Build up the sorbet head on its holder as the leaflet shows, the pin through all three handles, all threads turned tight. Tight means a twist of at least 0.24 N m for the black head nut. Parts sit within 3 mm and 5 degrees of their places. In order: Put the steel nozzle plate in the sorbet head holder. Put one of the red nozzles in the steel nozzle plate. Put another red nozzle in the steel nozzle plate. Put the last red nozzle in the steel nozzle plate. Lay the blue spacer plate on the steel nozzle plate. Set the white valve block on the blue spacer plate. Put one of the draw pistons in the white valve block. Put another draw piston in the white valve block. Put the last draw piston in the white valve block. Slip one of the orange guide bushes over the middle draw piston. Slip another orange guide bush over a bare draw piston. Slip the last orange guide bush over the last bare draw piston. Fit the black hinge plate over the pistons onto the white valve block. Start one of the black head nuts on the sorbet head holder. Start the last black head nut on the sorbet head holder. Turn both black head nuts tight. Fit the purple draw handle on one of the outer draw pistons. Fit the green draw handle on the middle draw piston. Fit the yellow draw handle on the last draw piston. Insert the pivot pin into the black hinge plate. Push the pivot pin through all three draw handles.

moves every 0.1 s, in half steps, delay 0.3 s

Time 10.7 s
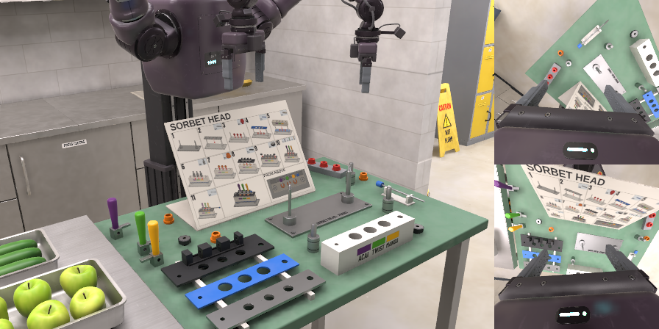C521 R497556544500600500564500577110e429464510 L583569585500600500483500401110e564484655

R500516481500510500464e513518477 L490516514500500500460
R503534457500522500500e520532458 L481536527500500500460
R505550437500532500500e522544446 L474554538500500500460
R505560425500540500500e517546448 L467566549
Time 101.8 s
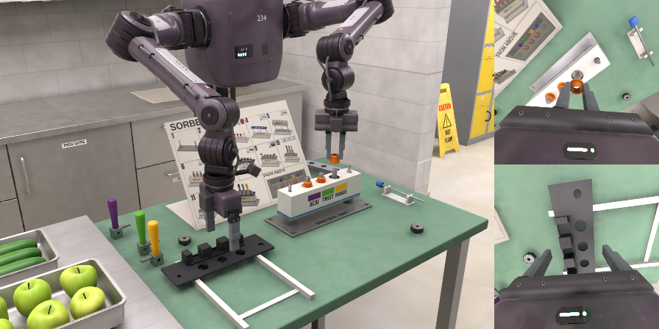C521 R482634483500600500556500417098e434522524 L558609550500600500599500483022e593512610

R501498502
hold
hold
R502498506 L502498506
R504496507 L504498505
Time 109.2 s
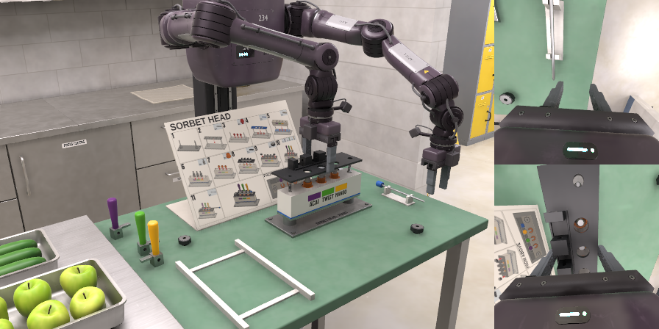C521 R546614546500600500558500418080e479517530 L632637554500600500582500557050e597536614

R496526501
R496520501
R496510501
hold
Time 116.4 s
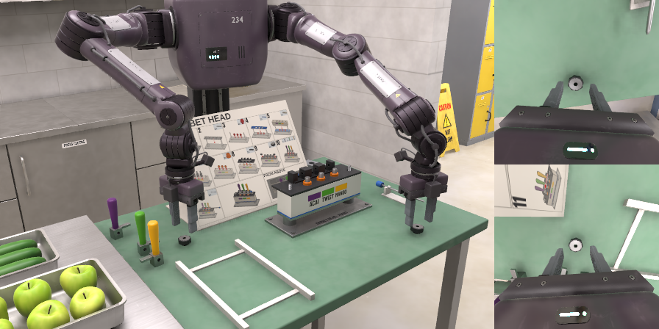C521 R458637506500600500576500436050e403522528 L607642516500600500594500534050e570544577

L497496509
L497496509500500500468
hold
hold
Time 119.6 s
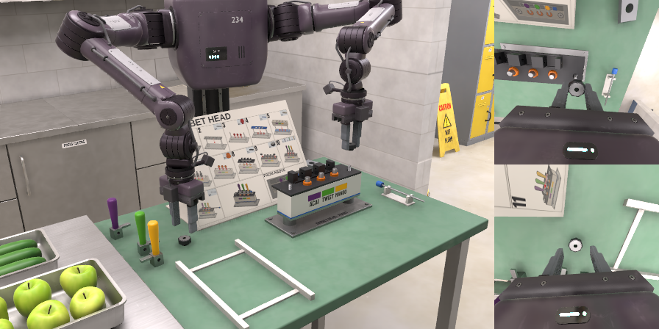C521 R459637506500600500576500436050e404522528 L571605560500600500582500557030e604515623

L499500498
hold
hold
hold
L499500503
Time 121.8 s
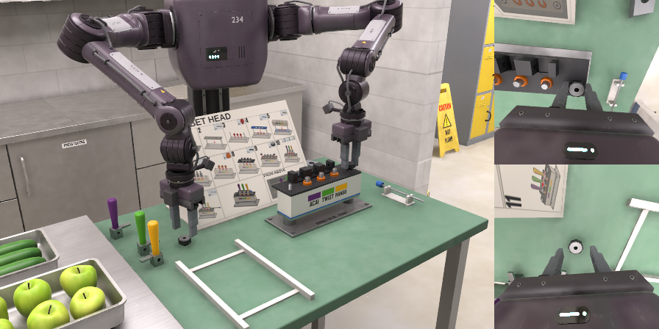C521 R458641506500600500576500436050e404524528 L571619559500600500582500557030e604521619

R499508503
hold
hold
R499498503500500500468
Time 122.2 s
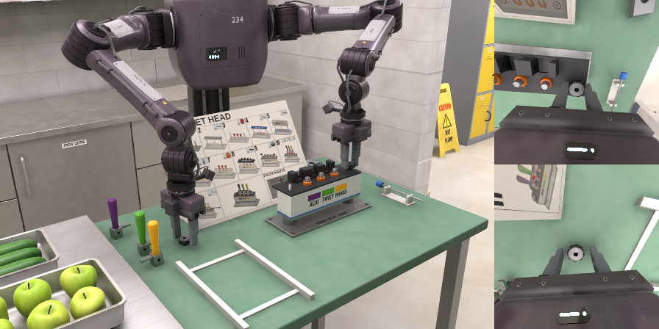C521 R458647506500600500577500436050e407527527 L571619559500600500582500557030e604521619

hold
hold
hold
hold
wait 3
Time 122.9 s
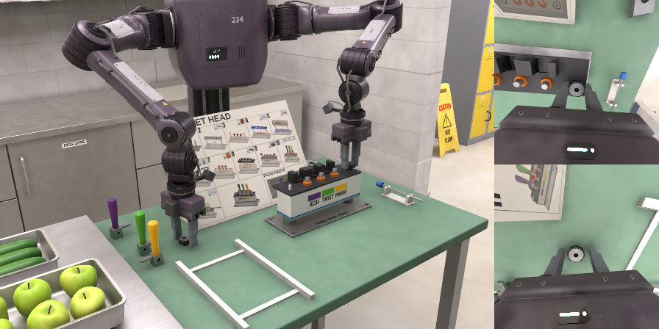C521 R458647506500600500577500436046e407527527 L571619559500600500582500557030e604521619

R499488503
R501466502
R517448507500496500500
R541442516500490500500
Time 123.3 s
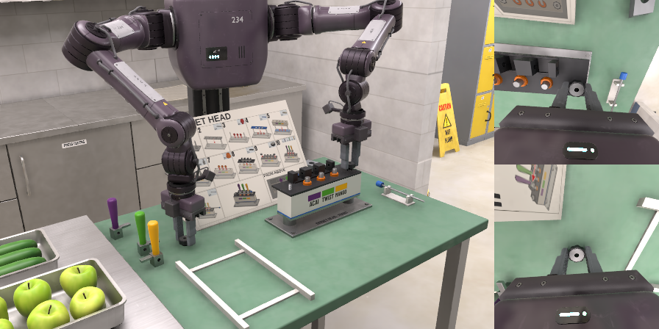C521 R458647506500600500577500436031e407527527 L571619559500600500582500557030e604521619

R564444521500486500500
R578452525500484500500
R583456528500482500500
R585458529500480500500
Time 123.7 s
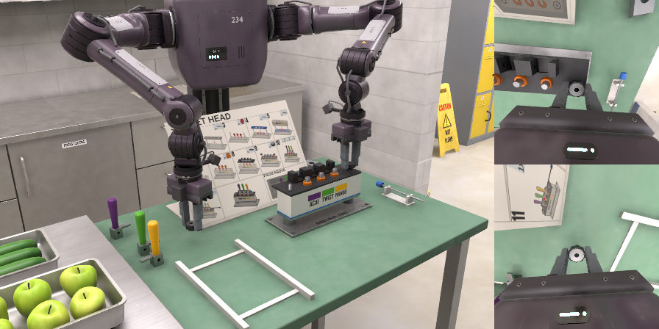C521 R465636508500600500580500440031e407522527 L571619559500600500582500557030e603521619

R583458530500480500500
R583458528500482500500
R585458527500482500500
R583458528500482500500
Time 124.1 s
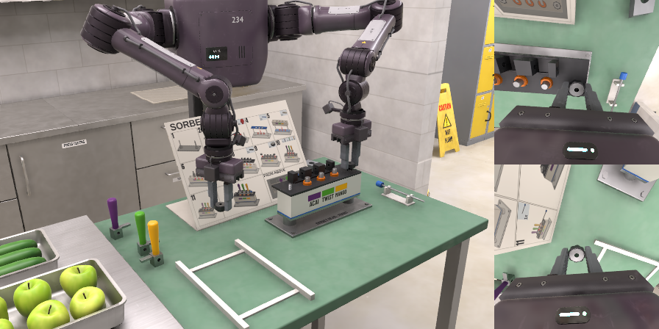C521 R484626514500600500588500452031e419518525 L571619559500600500582500557030e603521619

R583458528500480500500
R585458527500480500500
R581460528499482498500
R578460527499482498500
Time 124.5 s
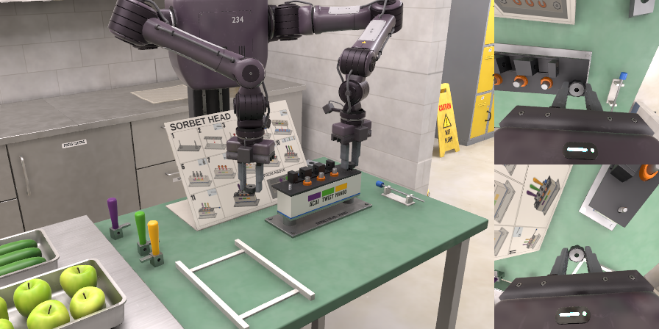C521 R503617520500600500594500465031e435515526 L571619559500600500582500557030e603521618

R564466521500484500500
R547474516500490500500
R527484510499494498500
R508492506
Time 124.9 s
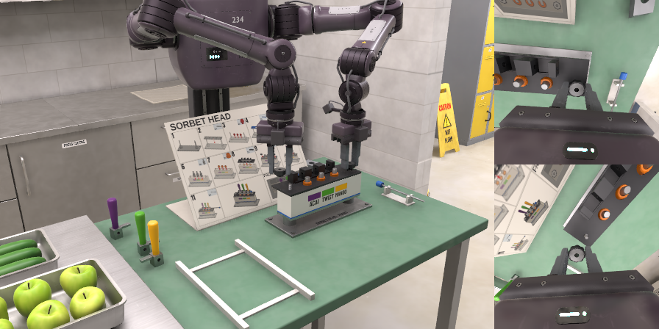C521 R521609526500600500598500479031e450511530 L571619559500600500582500557030e603521618

hold
hold
hold
hold
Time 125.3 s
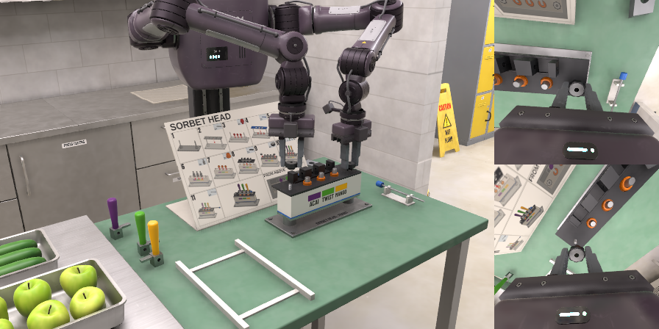C521 R526606528500600500599500483031e457509533 L571619559500600500582500557030e603521618

R496500501
R494500500
hold
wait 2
R497516503
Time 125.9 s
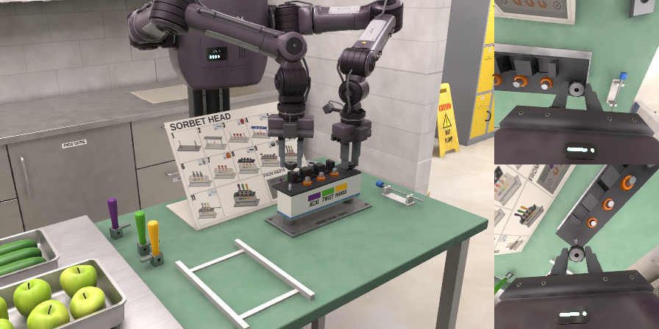C521 R526606528500600500599500483031e456509533 L571619559500600500582500557030e603521618

R497536505
R497542503
R495538504500500500500
R495530504
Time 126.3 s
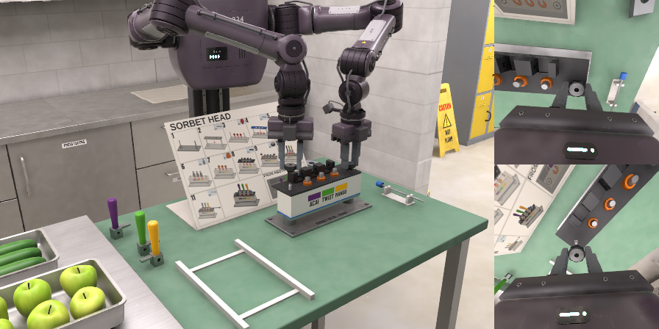C521 R526609528500600500599500483031e456510533 L571619559500600500582500557030e603521618

R497522503
R499518503
R499516503
R496508501
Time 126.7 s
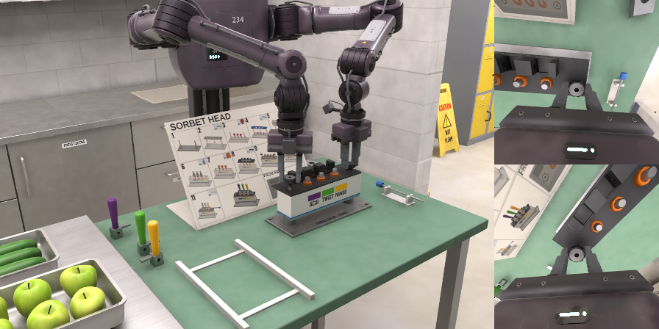C521 R525617528500600500599500483031e458515533 L571619559500600500582500557030e603521618

hold
hold
R496502501500544500500 L498500501498544501500e499494496
R496502501500590500500 L498500501498588501500
R496502501500604500500 L498500501498602501500e495488491
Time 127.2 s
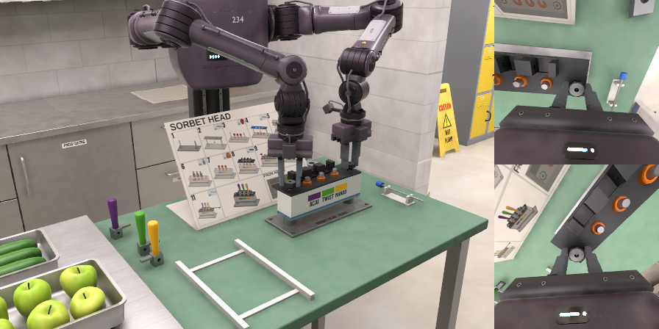C521 R526619528500600500599500483031e459517533 L571619559500600500582500557030e603521618

R496502501500604500500e497522497 L498500501498604501500
R495502504498606501500e502510499 L499500503498604501500
R495502504498606501500e502504499 L499500503498604501500
R495502504500606500500e503506501 L499500503500606500500e499502496
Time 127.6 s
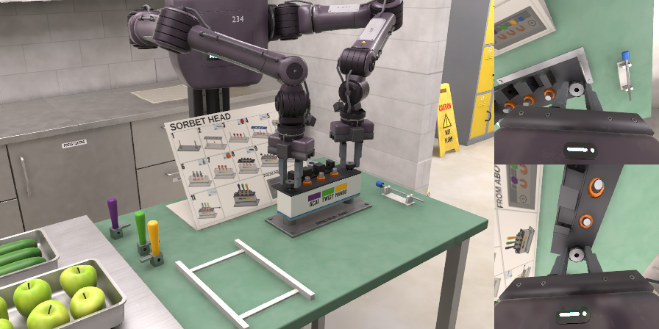C521 R526619528500600500582500443031e457521532 L571620559500600500598500518030e603519618

R493502504500606500500e500504500 L498500501500604500500
R494502506500606500500e503504501 L498500501500604500500
R494502506500606500500e507502502 L498500501500604500500e498498492
R494502508501606502500e507502502 L498500501500604500500e502514499
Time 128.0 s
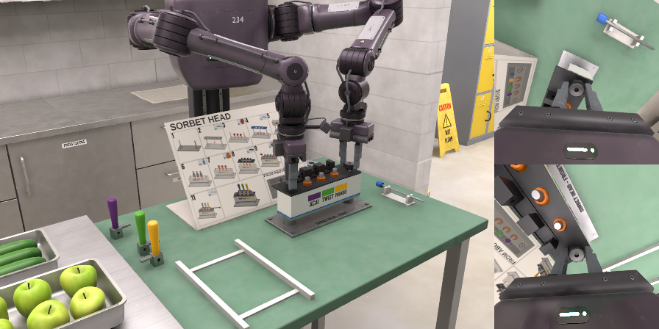C521 R526619528500600500507500400031e457522532 L571620559500600500575500434030e603517617

R494502508501604502500e504512501 L499500503500604500500
R494502508501604502500e507504502 L498500501500604500500
R495502510501606502500e504504501 L498500501500604500500e501500496
R495502510500606500500e505506503 L498500501500604500500e498508494
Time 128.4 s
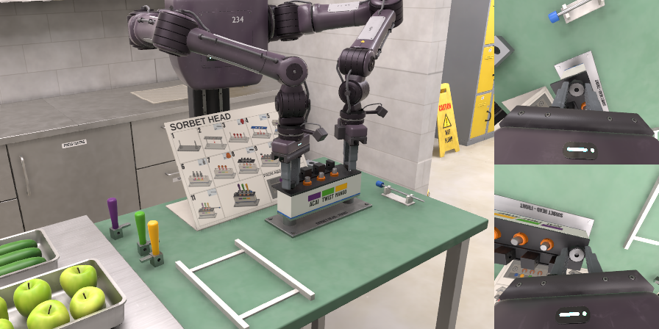C521 R526619528500600499433500426031e457522532 L571620559500600500506500400030e603517617

R497502509502606499500e503504501 L498500501500604500500
R497502509502604499500e505504503 L498500501500604500500
R499502511502604499500e507504502 L498500501500604500500e501504496
R499502511502606499500e504506501 L498500501500604500500
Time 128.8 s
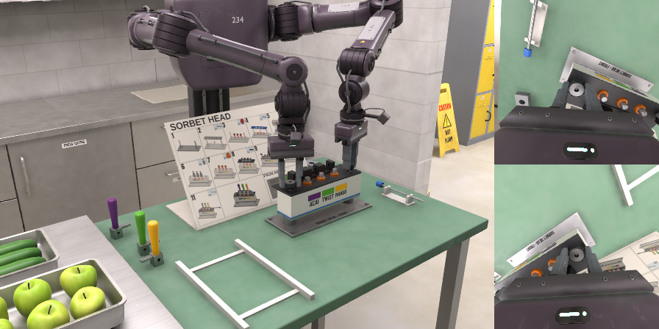C521 R526620527500600499400500497031e457523532 L571620560500600500432500426030e603517617

R499502511502606499500e502508499 L498500501500604500500
R501502508501604497500e503504501 L498500501500604500500e498502492
R501502508501604497500e500506500 L498500501500604500500
R501502508499606498500e503504501 L498500501500604500500e498502492
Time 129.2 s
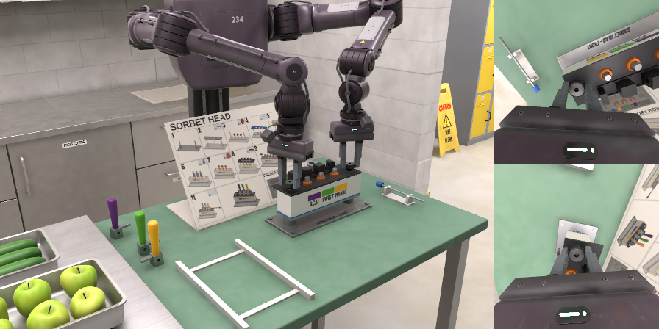C521 R525620528499600499428500570031e457523532 L571620560500600500400500497030e603517617

R502502506499606498500e502506499 L498500501500606500500
R502502506499604498500e503506501 L498500501498604501500e500508500
R502502506499606498500e505502503 L498500501500604500500e502508499
R501502504499606498500e503506501 L498500501500604500500e498506494
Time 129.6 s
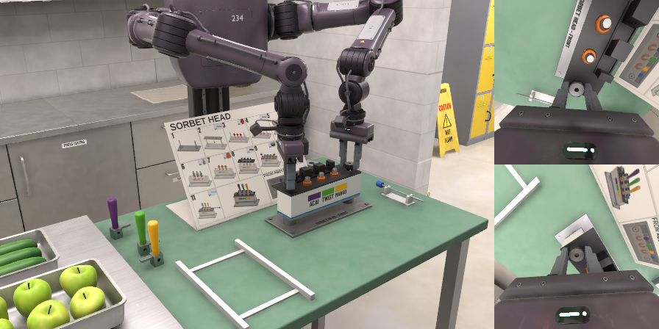C521 R525620528499600500500500600031e457523532 L571620560500600500428500570030e603516617

R501502504499598498500 L498500501500598500500e498490494
R501502504500560500500 L498500501500560500500
R501502502502522499500 L498500501500520500500
hold
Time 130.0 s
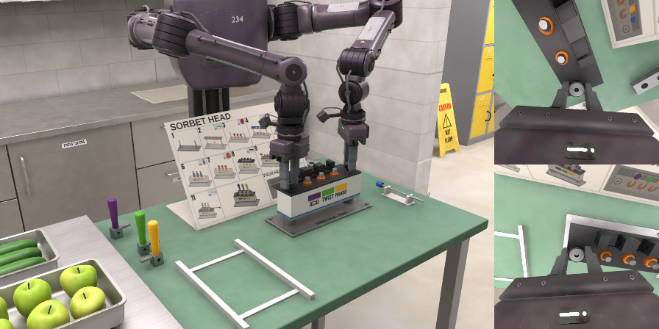C521 R525620528500600500572500570031e457523532 L571620559500600500500500600030e603517617

hold
R501502502499500498513 L499500503500500500514
hold
hold
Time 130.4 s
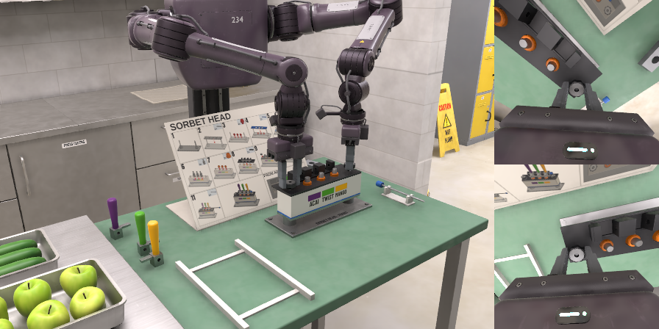C521 R525620528499600500588501548031e456525531 L571620559500600500527500596030e602516617

hold
hold
hold
hold
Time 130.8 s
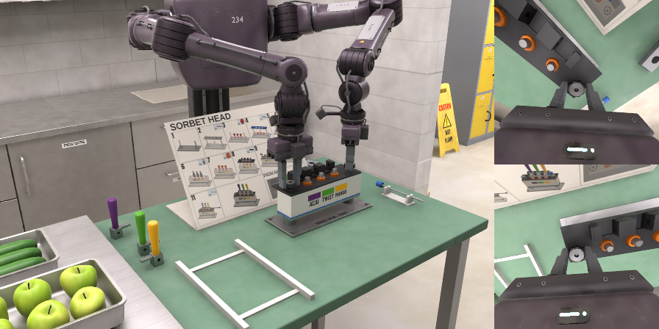C521 R525620528500600500588501548031e456525531 L571620560500600500527500596035e603516617

hold
R495496504500492500500 L494498502500492500500
R497498503500454500500 L496498501500454500500
R496498501500412500500 L498498501500412500500
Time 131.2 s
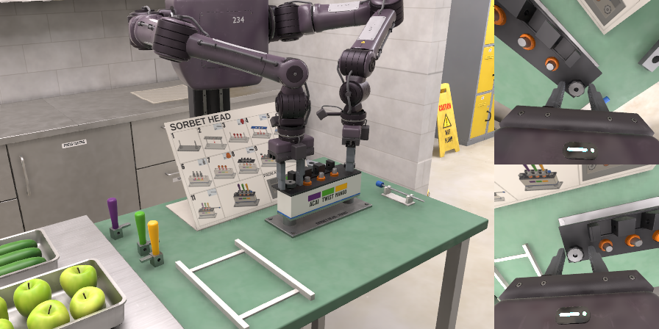C521 R526620528500600500588500548044e456525531 L571620560500600500527500596044e603516617

R498498501500394500500e513470506 L498498501500394500500e503510501
R498498501500392500500 L498498501500392500500
R496498501500392500500 L497498503500392500500
R497500503500392500500e516470511 L496500501500390500500
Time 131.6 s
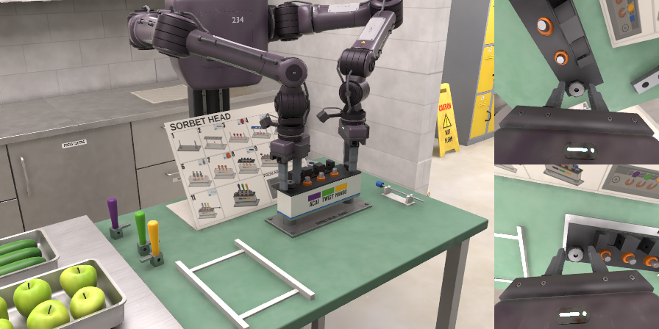C521 R526620528500600500558500582044e457523531 L571620559500600500482500598044e603518617

R497498503500392500500 L496498501500390500500e499510498
R496498501500392500500 L499498503500392500500
R496498501500392500500 L498498501500392500500
R496498501500392500500 L496500501502392499500e498510492
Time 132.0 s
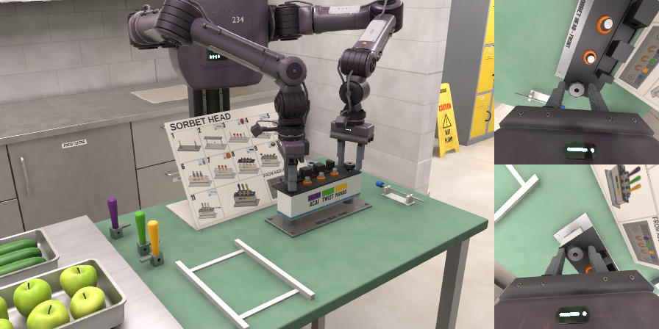C521 R526620528500600500489500599044e459516533 L571620559499600500421500561044e603520618

R496498501500390500500e511492507 L496498501502392499500
R496498501500392500500e504508499 L498496501500390500500
R496500501502392499500e504506501 L498498501500390500500
R498500501502392499500e505504503 L497500503502392499500
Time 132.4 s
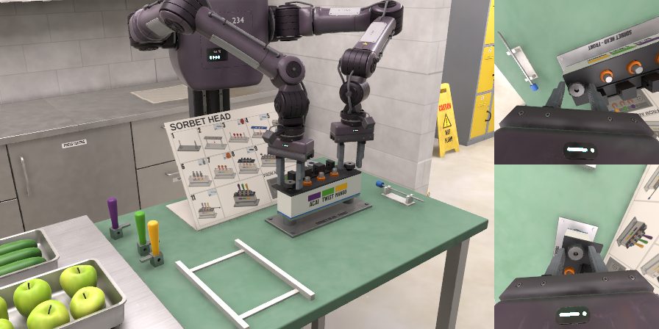C521 R526620529500600500413500549044e462509536 L571620560499600500404499472044e604523619

R498498501500392500500e505502503 L498498501500392500500
R497498503500392500500e504506501 L498498501500392500500
R497498503500390500500e502506499 L497498503502392499500
R496498501499390498500e502506499 L497500503502392499500
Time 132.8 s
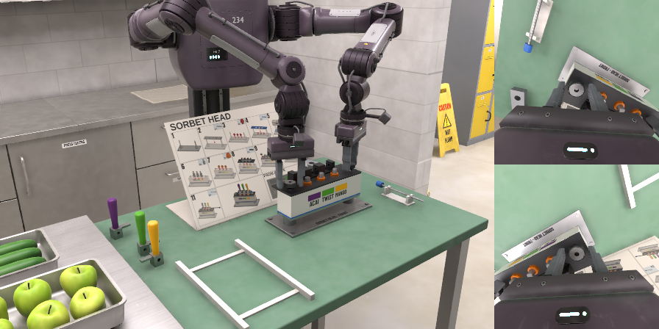C521 R526620528499600500405500469044e462509536 L571620559499600500457500410044e604524620

R496500501500392500500e505502503 L496500501499390498500
R498500501500392500500e505502503 L498498501500390500500
R498498501502392499500e505502503 L498498501500392500500
R498498501502392499500e502506499 L498498501500392500500
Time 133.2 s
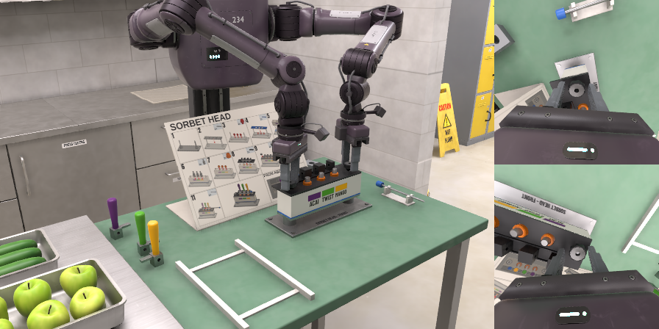C521 R525620529499600500460499408044e462509536 L571620560499600500538500407044e604526620

R498498501500390500500e504506501 L496498501500392500500
R496498501500390500500e505500503 L496498501500392500500
R497498503500392500500e503502501 L497498503503390501500e498496492
R497498503500400500500 L499498503503398501500
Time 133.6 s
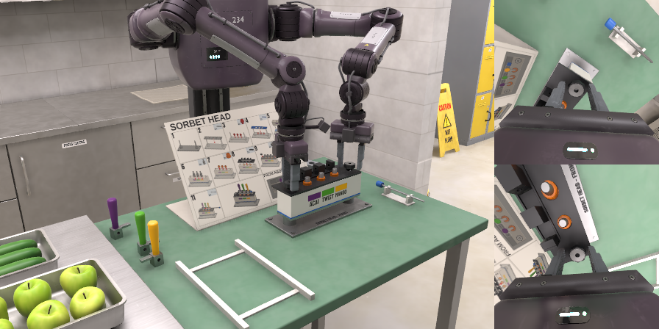C521 R526620528499600500541500409044e462509536 L571620560500600499594500466044e604528621

R496500501500438500500 L498498501500438500500
R496498501500478500500
hold
R496498501500502500474 L496498501500500500474
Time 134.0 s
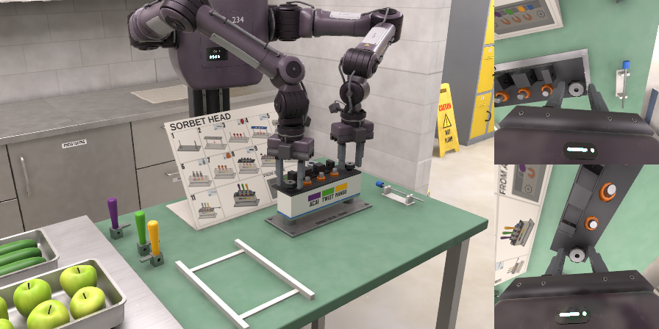C521 R526620528500600499593500462044e463508537 L571620559499600500591500541044e604528621

hold
hold
hold
hold
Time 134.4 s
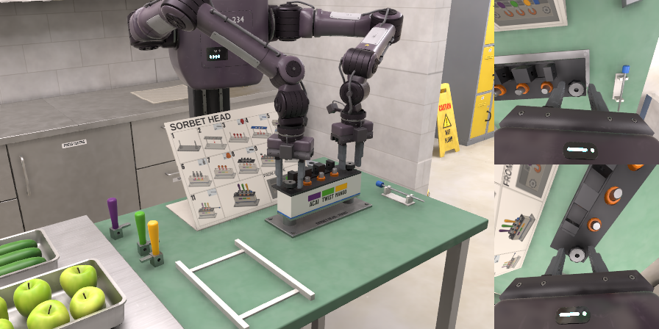C521 R526620528499600500594500466044e463507537 L571620559499600500590501544044e604528621

R497500503
R497500503500508500500 L499498503499508498500
R497500503500546500500 L499498503499546498500e498494492
R497500503500586500500 L497498503499588498500
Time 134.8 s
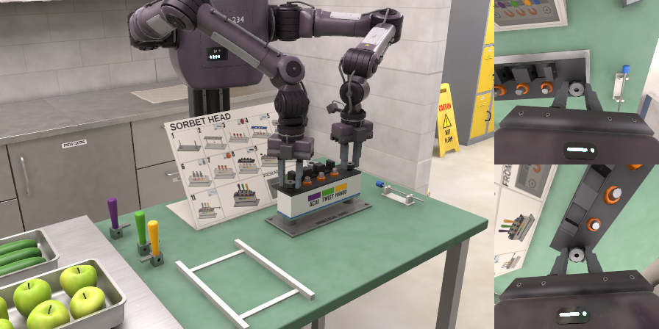C521 R526620528500600500594500466032e463507537 L571620559499600500590501544030e604528621

R497500503500606500500 L499498503499606498500
R495500504500610500500 L499498503499608498500e499488492
R495500504500610500500 L499498503497608499500
R495500504500610500500 L499498503498608501500
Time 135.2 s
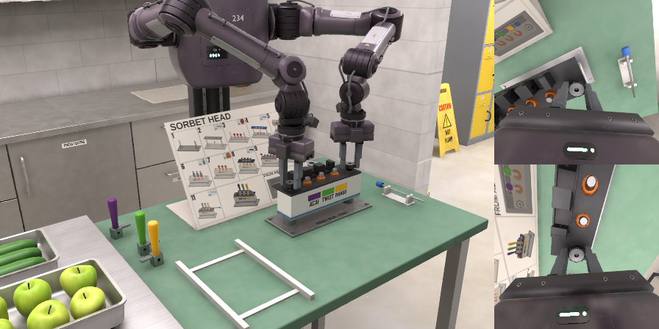C521 R526620528499600500570500429032e462510536 L571620559499600500600501500030e604527621

R496500506500610500500 L499498503497610499500
R494500506498610501500 L499498503497610499500e498490494
R494500506498610501500 L499498503498608501500
R494500506500608500500 L499498503498608501500
